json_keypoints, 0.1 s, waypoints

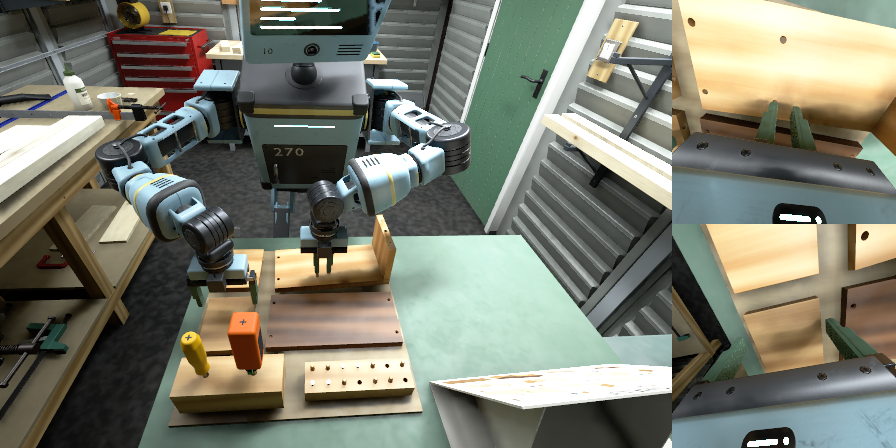R 571 -176 860, 0 0 -100, -2 100 0, 110. L 478 45 859, 0 0 -100, 0 100 0, 19. Base. Camera 1045 13 1461, -78 8 -63, 7 100 4
{"right": {"points": [571.5, -176.8, 980.3, 572.2, -241.2, 860.1, 570.1, -111.3, 860.6]}, "left": {"points": [477.9, 45.5, 979.1, 477.7, 64.5, 859.0, 477.7, 25.3, 859.2]}, "base": [0.0, 0.0, 0.000]}

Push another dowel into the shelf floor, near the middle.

{"right": {"points": [570.9, -176.0, 980.5, 571.0, -241.0, 860.4, 569.8, -111.0, 860.5]}, "left": {"points": [485.3, 44.2, 997.4, 486.6, 63.9, 877.4, 486.5, 24.7, 877.4]}, "base": [0.3, -0.3, 0.000]}
